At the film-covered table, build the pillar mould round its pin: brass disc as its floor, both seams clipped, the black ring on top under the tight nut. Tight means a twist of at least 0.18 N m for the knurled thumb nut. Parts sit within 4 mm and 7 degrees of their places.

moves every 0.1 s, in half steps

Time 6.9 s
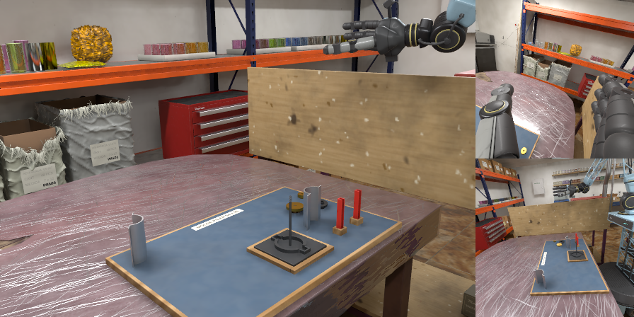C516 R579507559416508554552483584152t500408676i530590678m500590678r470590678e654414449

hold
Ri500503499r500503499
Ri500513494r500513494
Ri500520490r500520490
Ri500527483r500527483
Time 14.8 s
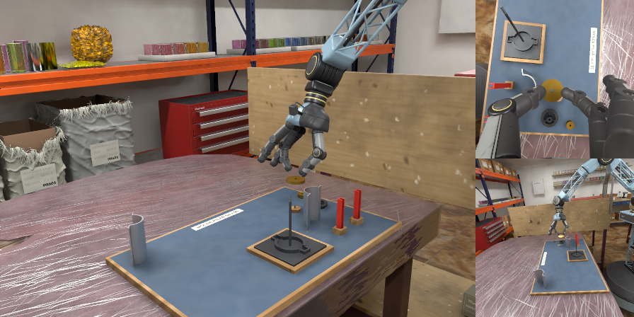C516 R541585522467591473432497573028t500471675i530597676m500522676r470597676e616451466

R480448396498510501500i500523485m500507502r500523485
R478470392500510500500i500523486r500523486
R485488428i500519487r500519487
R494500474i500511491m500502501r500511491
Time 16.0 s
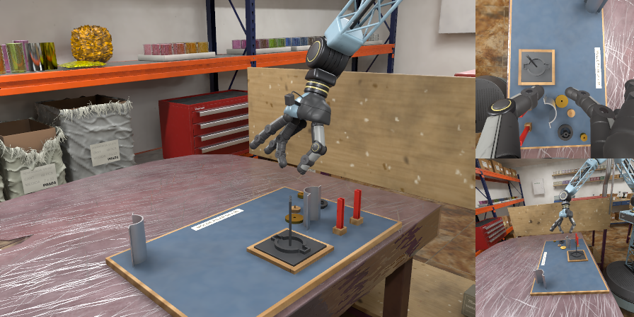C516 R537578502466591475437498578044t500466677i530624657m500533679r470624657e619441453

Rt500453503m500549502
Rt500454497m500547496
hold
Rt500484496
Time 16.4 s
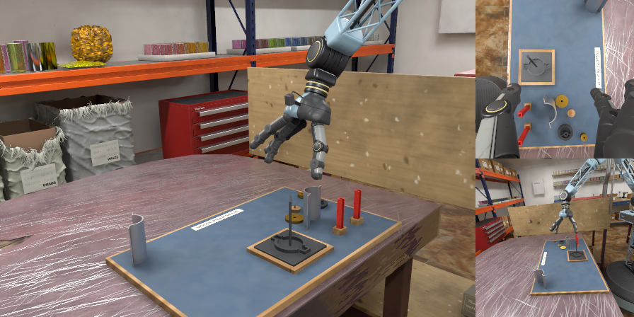C516 R537578502466591475437498578146t500417679i530624657m500586680r470624657e619441453

Rt500489496
hold
Rt500499499m500498500
R501502502502494499500t500505500m500494500
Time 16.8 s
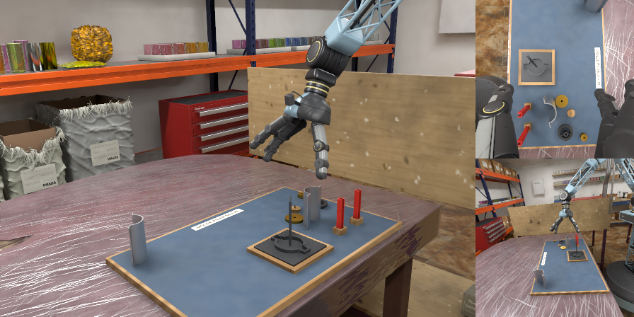C516 R537578502466591475437498578152t500408676i530624657m500589678r470624657e619441453

R500504506503488497500t500508500m500491500
R499506509504482494500t500510499m500490499
R500508511506474493500t500510499m500490499
R501508513508468492500t500509500m500490500
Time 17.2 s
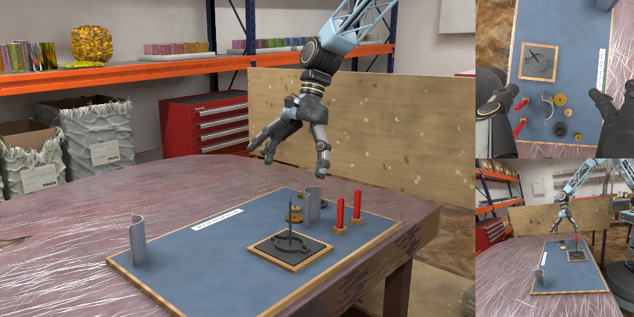C516 R537579504473592473427498568133t500420676i530624657m500576678r470624657e616443454

R502508514510464492500t500507500m500490500
R500510515510464492500t500506499m500490500
R500510515510464494500t500506499m500489500
R502512514510464494500t500507499m500489500
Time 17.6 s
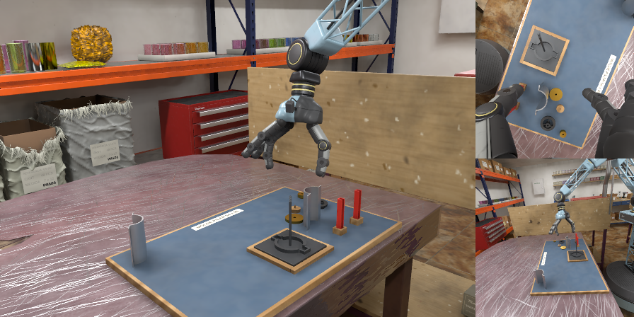C516 R537581507485595474411499546112t500428676i530624657m500564678r470624657e612448456

R502510514511464495500t500508500m500489500
R502510514511464495500t500509500m500489500
R502510514513464495500t500509500m500489499
R501510513514464496500t500509500m500489494
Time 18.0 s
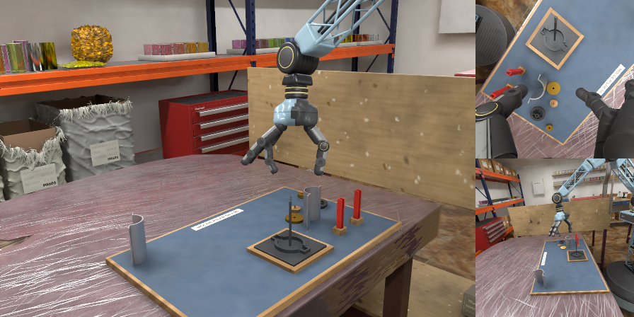C516 R538584511495598479402499520089t500437676i530624657m500550678r470624657e609451456

R501510513513464499500t500509500m500495498
R504510514513464499500t500509500m500497496e490504491
R504510514513464499500t500509500e489504489
R503510512513464499500t500510496
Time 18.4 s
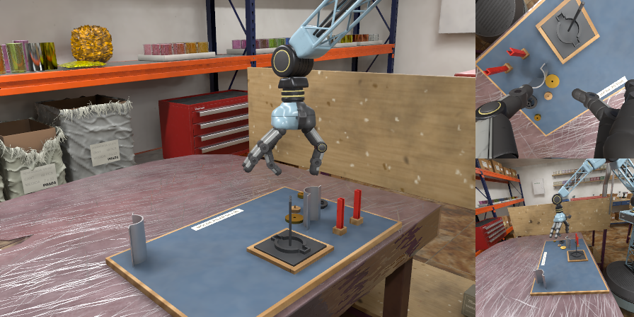C516 R539586514500599488400499493072t500447676i530624657m500543673r470624657e607452455

R504510514513464501500t500503500i500500501m500495499r500500501
R504510514512466502500t500501500i500501500m500501500r500501500
R503512512512468502500t500503496m500501500
R502516510510474502500t500507499i500498502m500494499r500498502
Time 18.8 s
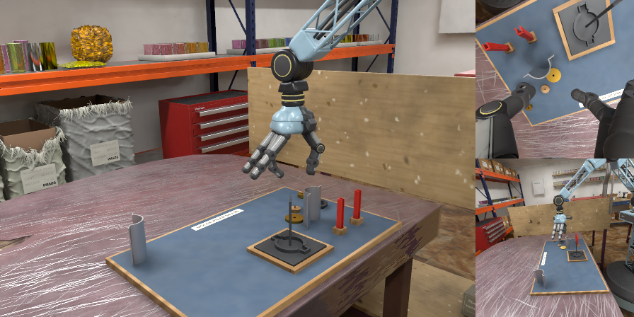C516 R539588517502600497406501467067t500452674i530625656m500542672r470625657e607451455

R503520507507482501500t500511499i500494505m500486497r500494505
R502526504503490501500t500501497i500500499m500502500r500501499
R501530502503496501500i500502498r500502498
R500532500
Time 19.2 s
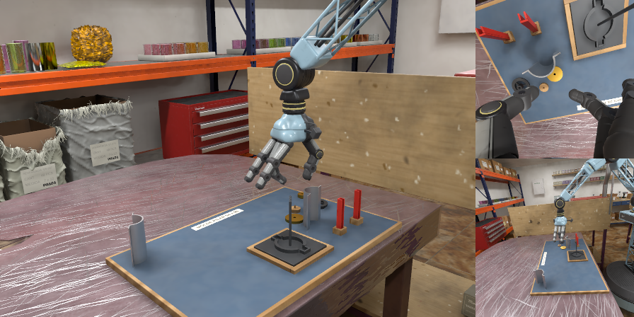C516 R540594518501600500409501459058t500458671i530623658m500539671r470623658e606453456

R500532500
R500532500
R500532500
R499532498
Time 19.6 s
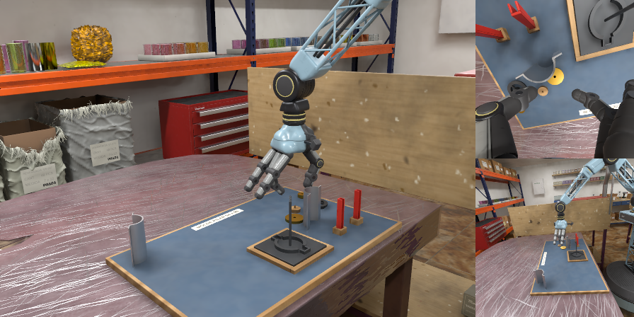C516 R540601518501600501409501459063t500456670i530625657m500542672r470624657e604456458

R500530500
R501530502
R502530499
R502530499
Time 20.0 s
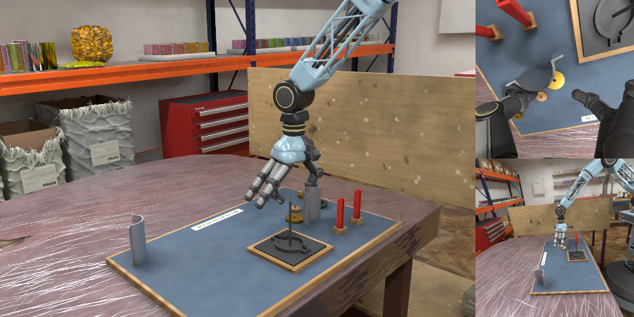C516 R540608518501600501409501459063t500456670i530625657m500542672r470624657e602460460

R500526500
R501520502
R500512500
hold
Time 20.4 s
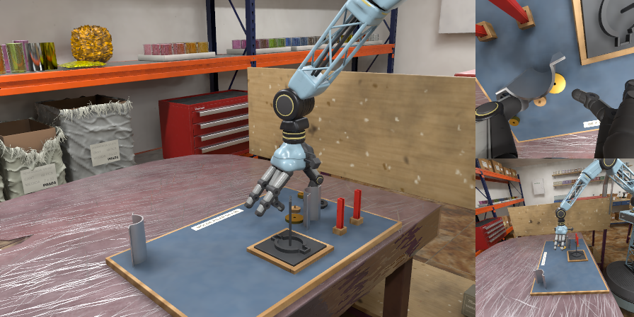C516 R540612518501600501409501459063t500456670i530625657m500542672r470624657e600462461

hold
hold
R501510502
R503520501t500501497m500498497
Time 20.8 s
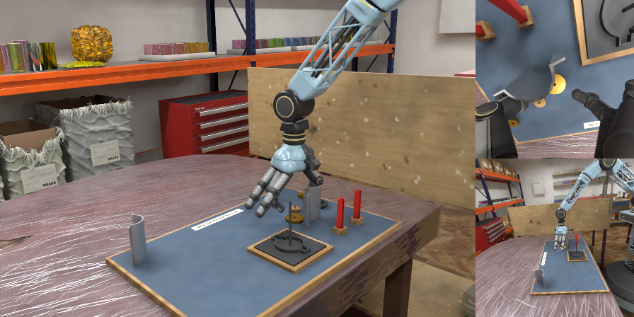C516 R540614518501600501409501459063t500456670i530625657m500542672r470624657e600463461

R500530500498500501500t500503499i500499501m500496500r500499501e487518505
R499532498t500501498i500501500m500499498r500501500e487520505
R500528500
R500518500
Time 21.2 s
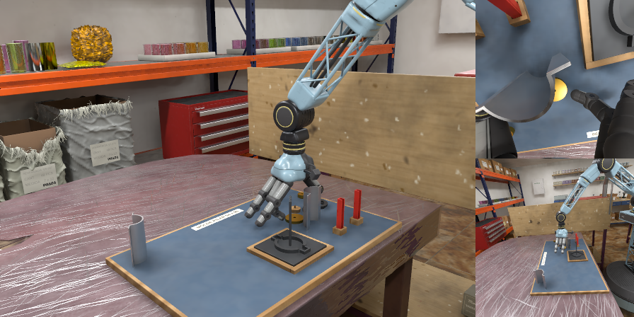C516 R540620518501600500409501459059t500458667i530625657m500540669r470624657e598467462

R500508500
hold
hold
hold
R500502500t500503496m500496495
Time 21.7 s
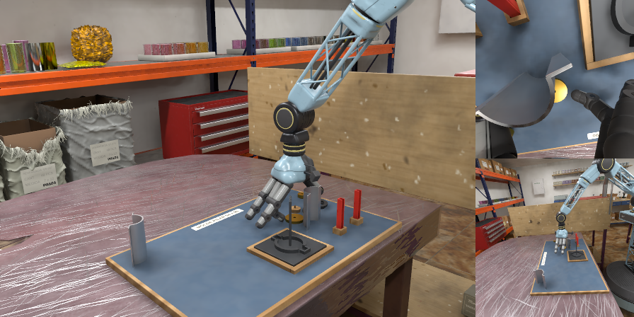C516 R540620518500600500409500459059t500458667i530624658m500540669r470624658e597467463

R500504500t500503499i500500499m500497499r500501499
R500506500t500504500i500498502m500493499r500498501
R500506500t500501498i500501499m500499498r500501499
R502506499t500501500m500498498r500502498
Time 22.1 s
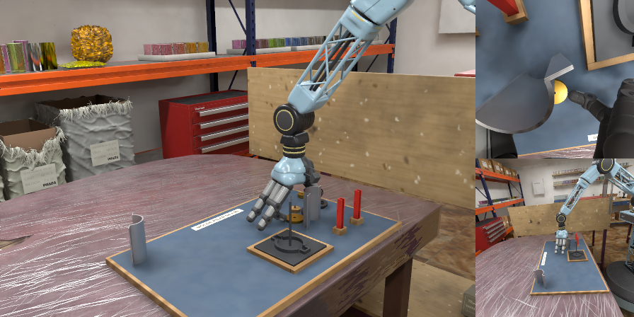C516 R540622518500600500409500459050t500462664i530621660m500535666r470620661e597468463

R503504501t500503500i500499500m500494497r500501499
R501502502t500499498i500503497m500502499r500504496
Rt500500499i500503497m500499499r500503497
Rt500498498i500506494m500505500r500505496
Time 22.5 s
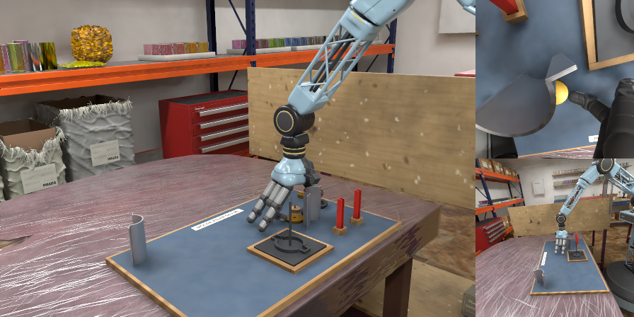C516 R540622518500600500409500459049t500462663i530619662m500534664r470620662e597468463

Ri500503497m500503500r500503497
Rt500500497i500505495m500501498r500505495
R499502498t500501499m500499500r500504496
R501504497t500504498i500504496m500495498r500503497
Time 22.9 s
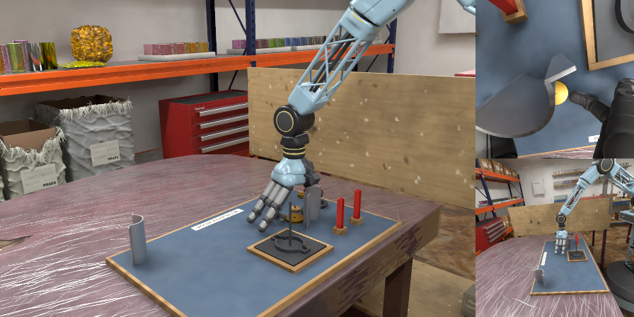C516 R540623518500600500409500459050t500462661i530619662m500535663r470620661e597468463

Rt500501499i500506495m500500499r500505495
Rt500502500i500505496m500497499r500504496
Rt500504499i500501499m500494498r500501499
Ri500493505m500492497r500496503
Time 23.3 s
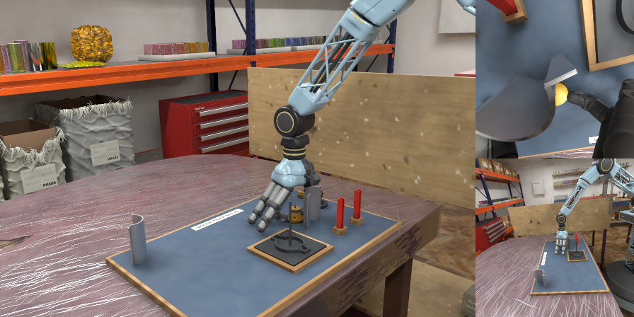C516 R540623518500600500409500459043t500465659i530621661m500531661r470617664e597468463

Rt500500499i500503497m500501498r500507494
Rt500503498i500504497m500498498r500508493
Rt500505497i500499501m500496497r500505496
Ri500493506m500494498r500498501
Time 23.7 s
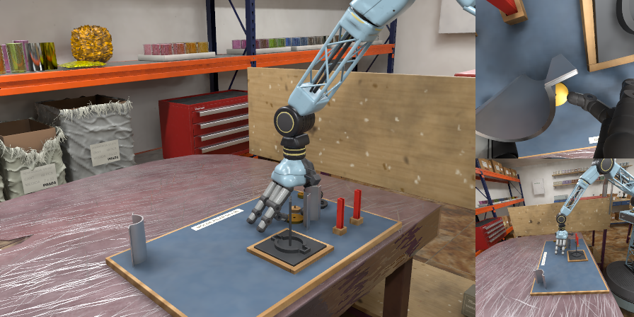C516 R540623518500600500409500459043t500465658i530620661m500532660r470620662e597468463

Rt500507497m500491497r500496503
Ri500494504m500490497r500496503
Ri500497502r500492506
R500498500t500508497i500496503m500489496r500492506
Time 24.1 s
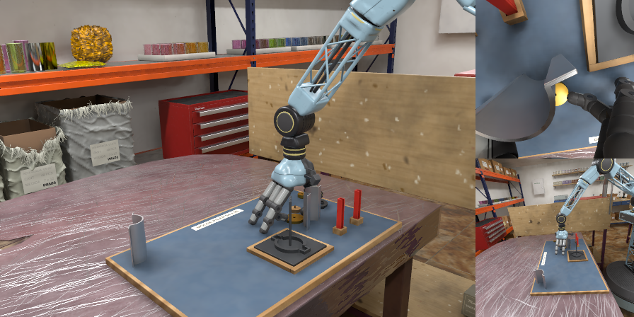C516 R540623518500600500409500459043t500465658i530613666m500532660r470613667e597468463

R500496500i500493505m500488496r500493505
R501494502502500499500t500509497m500487495r500495504
R501492502
R500490500
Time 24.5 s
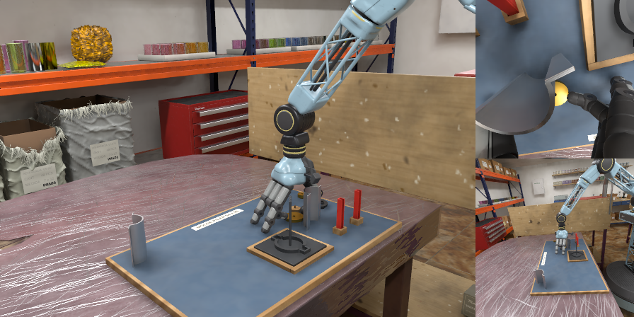C516 R540621518500600501409501459043t500466659i530607670m500532660r470608670e597468463

R500490500i500497502m500486495
R500492500
hold
hold
hold
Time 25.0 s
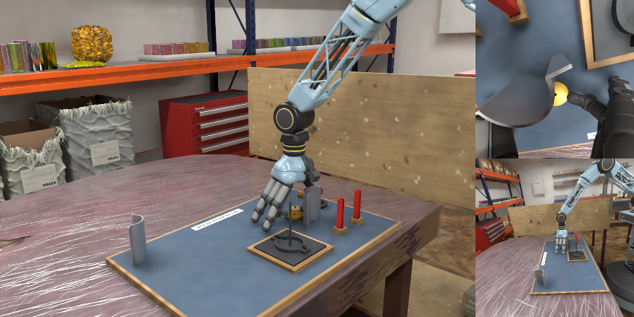C516 R540620518501600501409501459043t500466659i530605672m500532661r470607671e597467462

R500484500
R500468500
R502452499
R502444499
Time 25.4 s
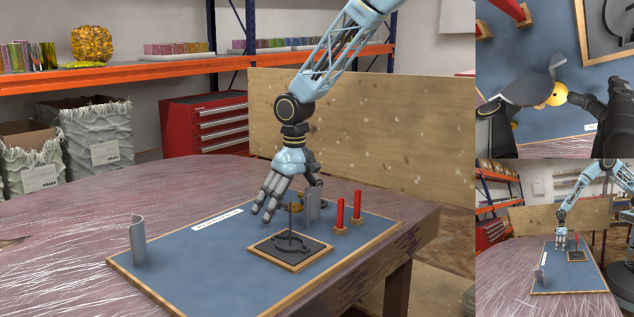C516 R540613518501600501409501459043t500466659i530605672m500532661r470607671e599463461

R500440500
R500440500
R500444500
R499446498500504500500
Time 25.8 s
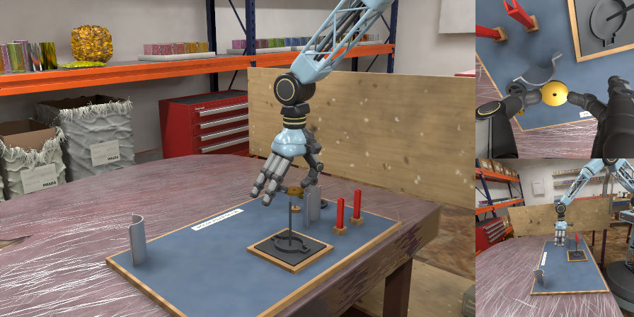C516 R540601518500600501409501459043t500466659i530605672m500532661r470607671e604457458

R497448488500516500500
R495450474499528498500
R491452454499546498500e496472445
R488454440500562500500e493472431
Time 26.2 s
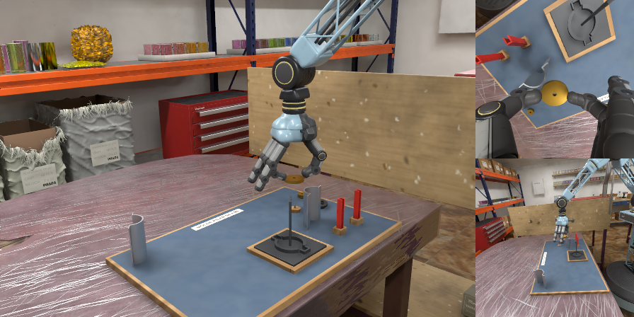C516 R538590511501600500401501485043t500466659i530605672m500532661r470607671e605451450

R485458428500572500500e492474423
R485466424500578500500
R484474420500580500500
R483480418499580498500
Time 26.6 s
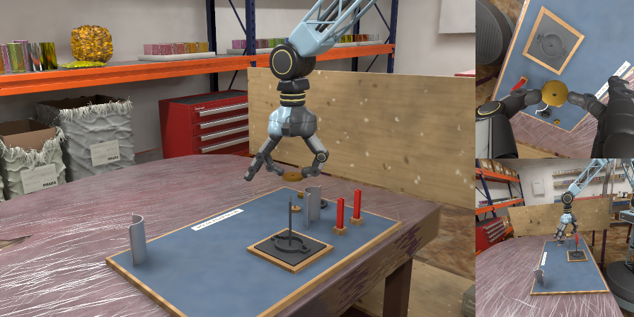C516 R535583494501600500409500542043t500466659i530605672m500532661r470607671e604445434

R484486420499574498500
R486494426500564500500
R489500437500550500500
R490504450500536500500
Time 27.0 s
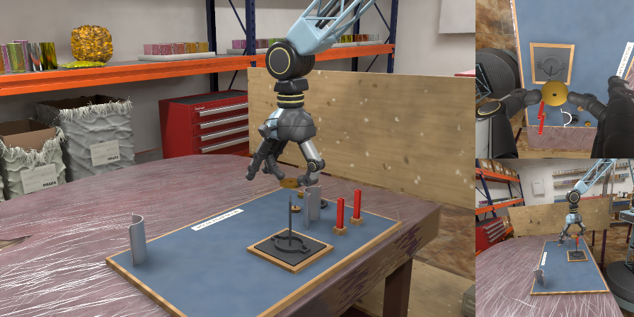C516 R532583479501600500436501577043t500466659i530605672m500532661r470607671e602444420

R493510468499520498500
R497510482498510501500
R499508492498506501500
R499506498
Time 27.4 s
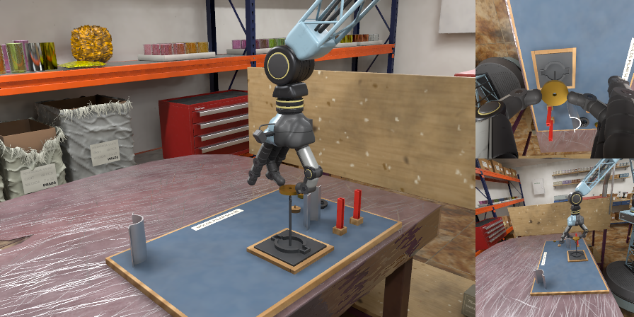C516 R531585475501600499443501582043t500466659i530605672m500532661r470607671e601445417

hold
R500500500500500500500
hold
hold
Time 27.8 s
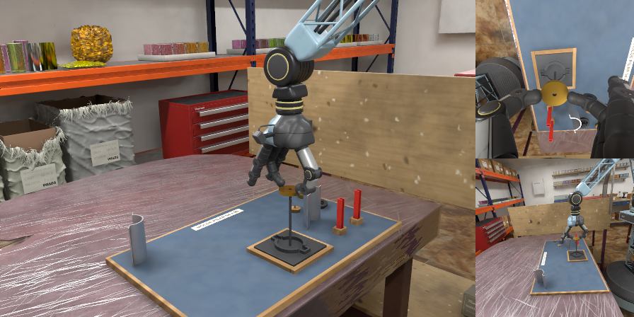C516 R531585475501600499443501582043t500466659i530605672m500532661r470607671e601445417

hold
R500500500503500501500
R502500499504500500500
R502500499e496502486
R500504500
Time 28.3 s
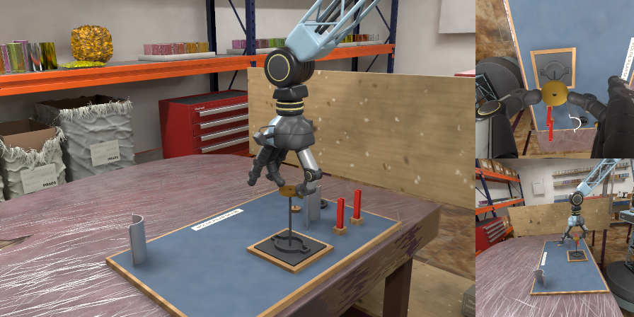C516 R531585475501600501443499582043t500466659i530605672m500532661r470607671e600445415

R500508500
R500508500
R503508501m500486494
R502508499
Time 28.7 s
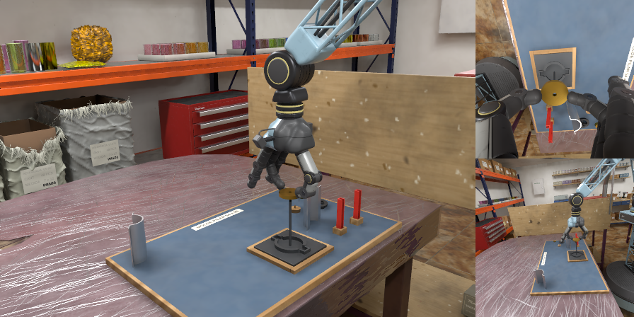C516 R531587475501600501443499582043t500466659i530605672m500532661r470607671e599446415

R500508500
R500508500
R500506500
hold
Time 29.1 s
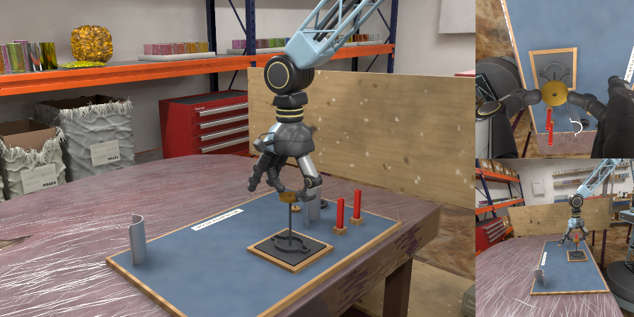C516 R531589475501600501443500582043t500466659i530605672m500532661r470607671e599447416

hold
hold
R500510500
R500526500
R501546502
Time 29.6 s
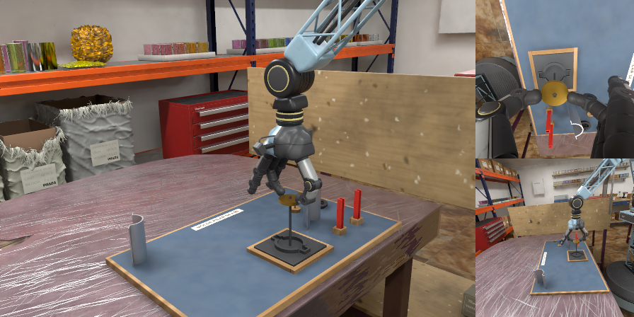C516 R531591475501600501443500582043t500466659i530605672m500532661r470607671e597448416

R503560501
R502568499
R500568500501500502500
R500562500
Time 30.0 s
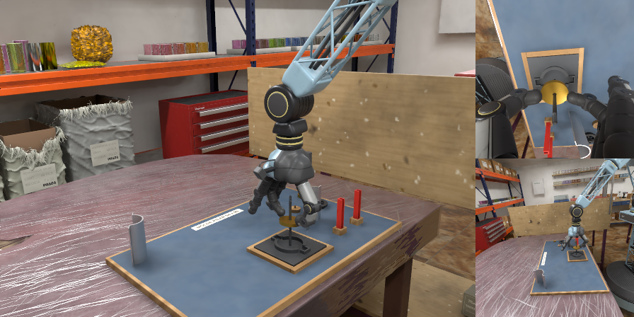C516 R531606475501600501443500582042t500466659i530605672m500531660r470607671e591455419

R501550502
R500534500
R500520500
R500508500
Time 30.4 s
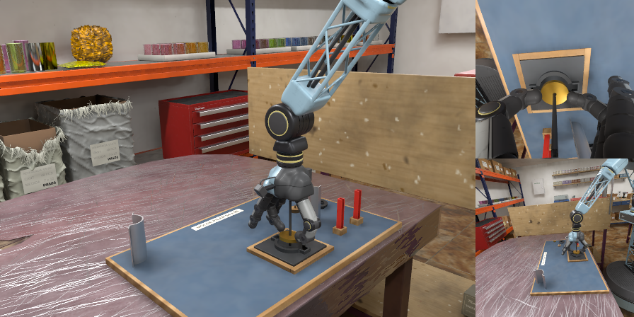C516 R531614475501600501443499582042t500466659i530605672m500531660r470607671e588459421

hold
hold
Rt500506498m500489495
R502496499t500502499m500496498
Rt500499500m500501500
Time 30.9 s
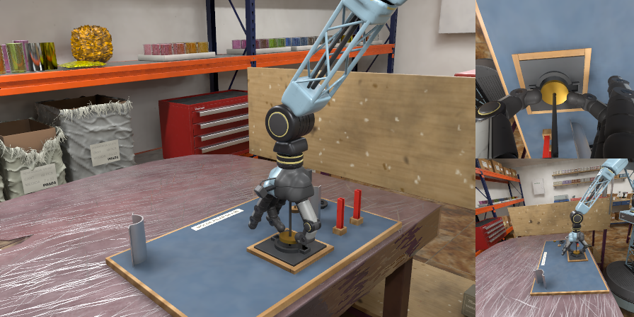C516 R531615475500600501443499582042t500466659i530605672m500531660r470607671e588459421

R500494500
Rt500499500m500502500
R500496500t500496501i500509493m500504502r500508494
Rt500493506i500514490m500507507r500513490
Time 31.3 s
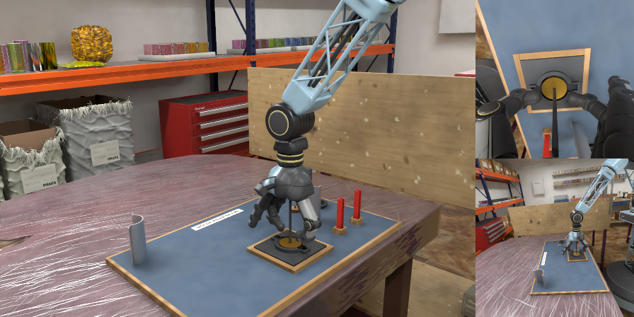C516 R531614475500600502443499582045t500464659i530607671m500533661r470609670e588459421

Rt500493507i500515488m500507508r500513490
Ri500511491m500505506r500510492
Rt500498503r500506495
R500498500t500498502i500504497
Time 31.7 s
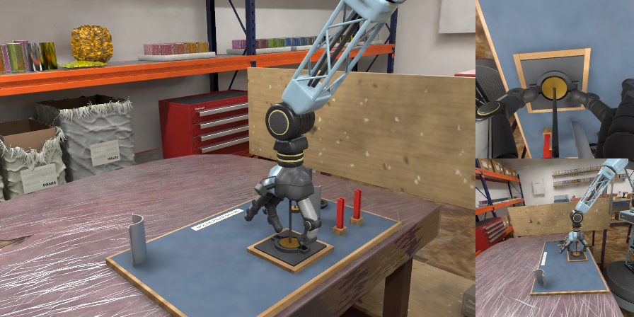C516 R531614475500600502443499582060t500457666i530622659m500541669r470623659e588459421

R500486500t500500501i500502498r500502498
R501474502501502502500t500501499i500501499
R505462507504512505500t500499503m500503505
R512456512506522510500t500496507i500504496m500507509r500502498e527468476
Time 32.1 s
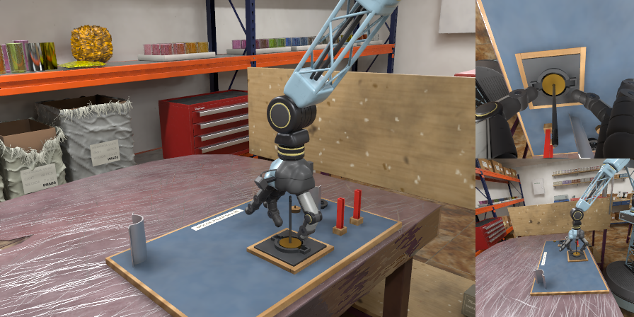C516 R531609476499600503446497584062t500457668i530621660m500542671r470622659e591455420

R522452526508534518500t500492507m500509507r500503497
R530452541511546526500t500488505m500510504
R537454552510558535500t500487502m500510501
R539462551509560537500t500489501m500509500
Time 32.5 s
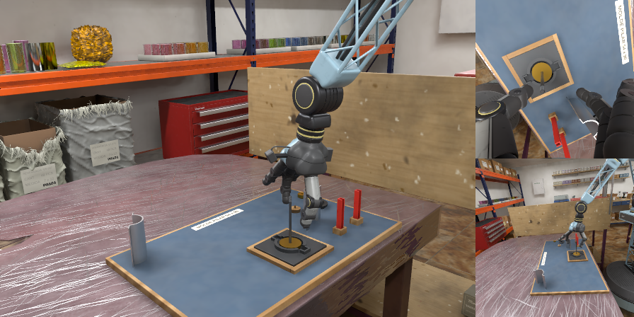C516 R536599484483598513479483596087t500444676i530622660m500554678r470622659e601445418

R530474541505544528500
R517488525503526518500m500503500
R509494516501518513500e522486521
R511494515501516513500e522486526
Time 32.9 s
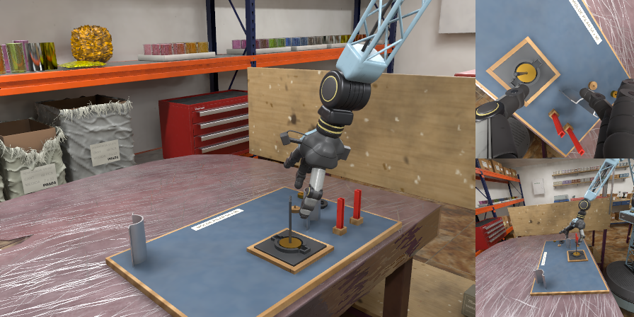C516 R541595490471593522507479598098t500438676i530622660m500560678r470622659e609439423

R511494515501514513500e527486534
R513494514499514513500
R511492515499516513500
R511494517500516511500
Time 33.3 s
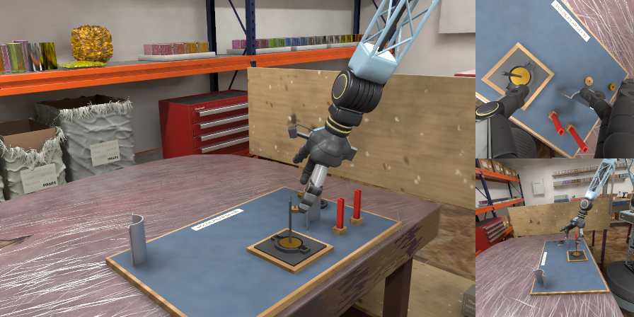C516 R543593494465590526520480596099t500438676i530622660m500560678r470622659e617435432

R510498513499512509500
R508498510499510509500
R510496513498508510500
R507496512498508510500
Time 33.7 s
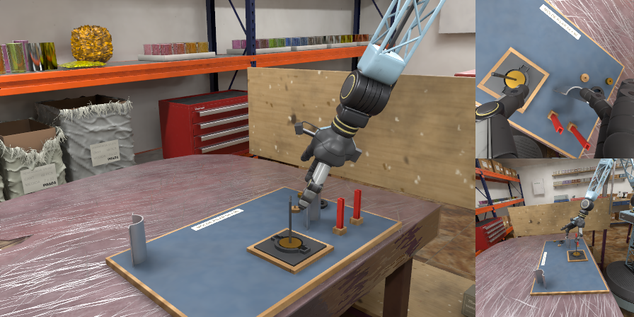C516 R545593496461588529529482594099t500438676i530622660m500560678r470622659e625434444

R507496512499508509500
R506496510499510509500
R508496510498510510500
R507496512498508510500
